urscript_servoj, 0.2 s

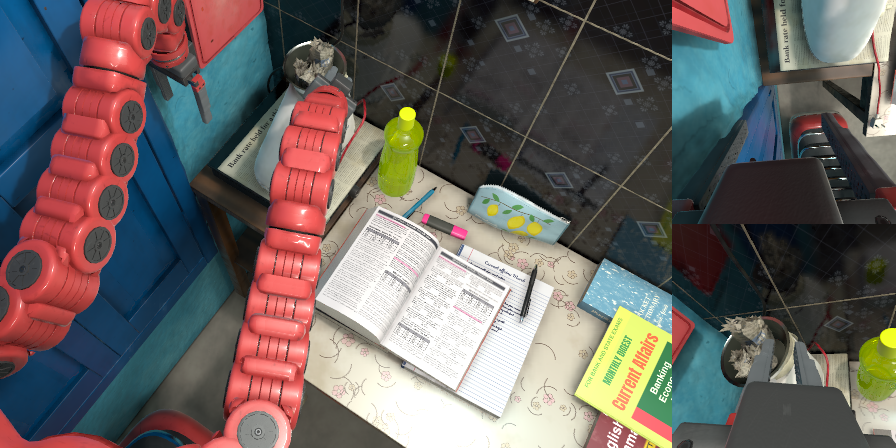R joints 32 27 -29 7 -8 -19 29, 863 16 356, 77 34 -55, 9 -90 -42, 21. L joints -32 36 24 5 -14 -40 -21, 676 224 330, 0 0 -100, 0 -100 0, 80. Torso joints 684. Camera 255 -371 1250, 36 23 -90, 55 -83 1
servoj([0.5629, 0.4667, -0.5114, 0.1287, -0.1360, -0.3325, 0.5024]) # right
rq_move(188) # right
servoj([-0.5604, 0.6213, 0.4153, 0.0787, -0.2474, -0.6907, -0.3697]) # left
rq_move(0) # left
set_torso([0.684])

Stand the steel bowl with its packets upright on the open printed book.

servoj([0.5076, 0.4813, -0.4717, 0.0991, -0.0934, -0.2991, 0.5113]) # right
servoj([-0.5584, 0.6217, 0.4141, 0.0777, -0.2475, -0.6898, -0.3688]) # left
